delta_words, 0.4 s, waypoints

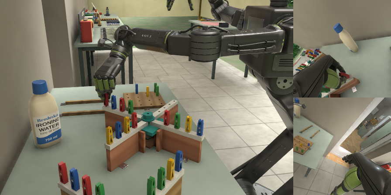R 177 81 1443, 0 100 0, -100 0 1, 96, tips 15 -12 123, 21 106 124, 4 106 125, -13 107 122, -28 104 102. L -143 339 846, 0 100 -5, 55 4 83, 0, tips 14 -36 124, 18 -55 125, 7 -45 63, -10 -43 56, -22 -41 51. Base. Camera 464, 0 38 93, 100 0 0

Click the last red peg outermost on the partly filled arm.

R left 1 tipaway 0t500500500 L right 2 down 17 ccw 2 tipright 1 open 1t503484494i501516493m500500500r500500500l500500500 B500500500
